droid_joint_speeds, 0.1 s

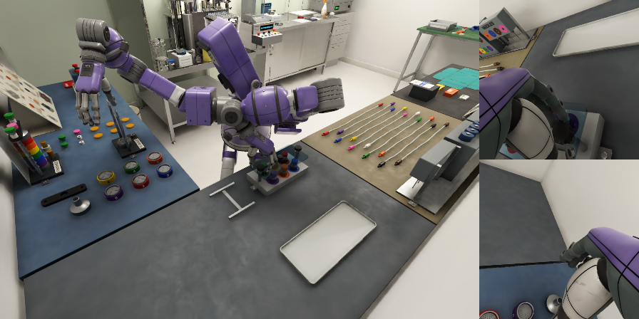R joints 54 118 23 90 -64 90 -169, 402 -418 307, 0 0 -100, 100 0 0, 96, tips 15 -12 123, 21 106 124, 4 106 125, -13 107 122. L joints 167 16 -102 116 121 -112 173, 385 69 100, 0 0 -100, -13 -99 0, 30, tips 15 -24 124, 24 -70 125, 6 -69 125, -10 -40 66. Torso joints 251. Base. Camera 1034 27 672, -77 -4 -64, -6 100 1

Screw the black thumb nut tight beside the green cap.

[0.00, 0.00, 0.00, 0.00, 0.00, 0.00, 0.00, 0.00, 0.000, 0.000, 0.000, 0.000, 0.000, 0.000, 0.000, 0.000, 0.000, 0.000, 0.000, 0.000, 0.00, 0.00, 0.00, 0.00, 0.00, 0.00, 0.00, 0.76, 0.000, 0.000, 0.000, 0.000, 0.009, 0.000, 0.000, 0.011, 0.000, 0.000, 0.000, 0.000, 0.000, 0.000, 0.000, 0.00]
